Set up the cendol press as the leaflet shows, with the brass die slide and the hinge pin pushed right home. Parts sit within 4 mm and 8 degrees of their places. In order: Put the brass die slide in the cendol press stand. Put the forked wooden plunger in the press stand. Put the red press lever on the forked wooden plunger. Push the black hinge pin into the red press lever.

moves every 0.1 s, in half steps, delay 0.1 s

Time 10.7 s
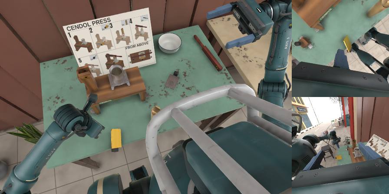C563 R551592352405514471470496595110e620649335 L451668302510598518583501445000e403645239

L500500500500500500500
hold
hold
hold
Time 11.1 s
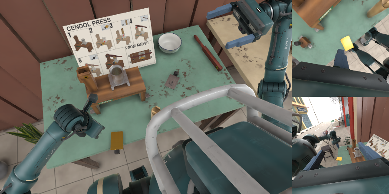C563 R551592352405514471470496595110e620649335 L451668302510598518583501445000e403645239

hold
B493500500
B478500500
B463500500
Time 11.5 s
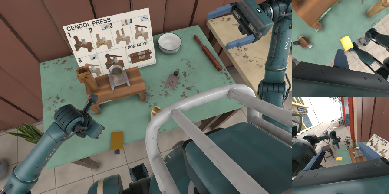C563 R552592350405514471470496595110e621649331 L452669300511598517583501445000e404645236

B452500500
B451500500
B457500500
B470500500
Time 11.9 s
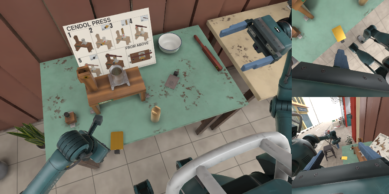C563 R559591329405514471470496595110e628649312 L459668279510598518583501445000e411645216

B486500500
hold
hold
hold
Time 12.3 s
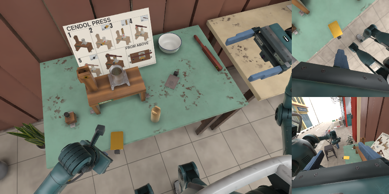C563 R560592327405514471470496595110e629649308 L460669277510598518583501445000e412645213

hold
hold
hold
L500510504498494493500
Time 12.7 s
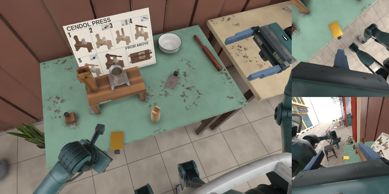C563 R560592326405514471470496595110e629649309 L460668276510598518583501445000e412645213

L503518510496488488510
L501524513497484484508
L503526514498484482508
L503528516494480481500
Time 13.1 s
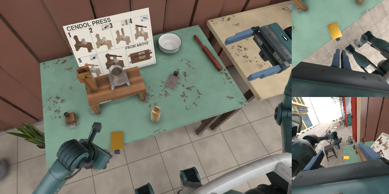C563 R560592326405514471470496595110e629649308 L460673279520597517588490454010e412647211

L504532518493478478506
L505536521494476475500
L505534521495476473505
L506530519494474475500
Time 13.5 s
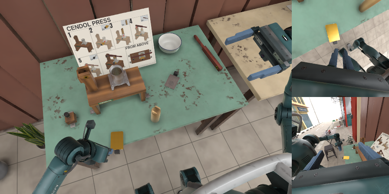C563 R560592326405514471470496595110e629649308 L461681283535592517591471471021e413650208

L505528517496474475503
L506524513497474473500
L505518510496474475503
L506514507496474475500
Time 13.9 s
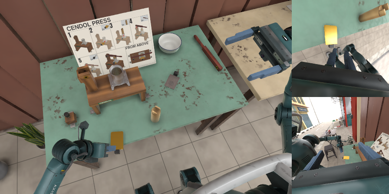C563 R560592326405514471470496595110e629649308 L462686287548585523588453490027e414652204

L507510505497474473500
L506508502497474473500
L506504500497474473505
L506504500497474473500
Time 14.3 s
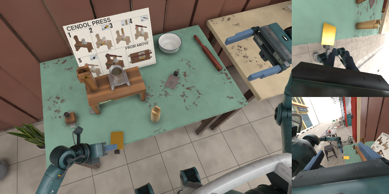C563 R560592326405514471470496595110e629649308 L464688287559574532577436507032e414651197

L506502500497474473500
L504502500498474476500
L504502500498474476505
L504502500497474473500
